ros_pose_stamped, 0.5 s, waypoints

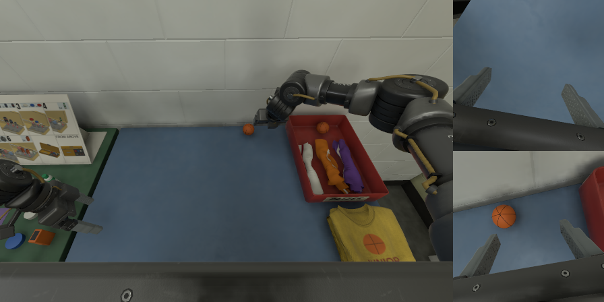R 686 -173 935, 50 1 -87, 3 -100 0, 90. L 281 378 986, 1 -31 -95, 75 63 -20, 105. Base. Head 0 54. Camera 123 0 1510, 58 0 -81, 0 -100 0
right_pose: {position: {x: 0.6859, y: -0.1731, z: 0.9348}, orientation: {x: -0.966, y: -0.013, z: -0.258, w: 0.003}}
right_gripper: {position: 0.0897}
left_pose: {position: {x: 0.2815, y: 0.3777, z: 0.9863}, orientation: {x: 0.405, y: 0.901, z: -0.142, w: 0.069}}
left_gripper: {position: 0.1054}
base: {forward: 0.0000, left: 0.0000, turn_left: 0.000}
head: {pan: -0.001, tilt: 0.949}

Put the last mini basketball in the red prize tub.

right_pose: {position: {x: 0.7063, y: -0.1120, z: 0.8894}, orientation: {x: -0.966, y: -0.013, z: -0.258, w: 0.003}}
left_pose: {position: {x: 0.2817, y: 0.3778, z: 0.9864}, orientation: {x: 0.405, y: 0.901, z: -0.143, w: 0.070}}
head: {pan: -0.002, tilt: 0.949}
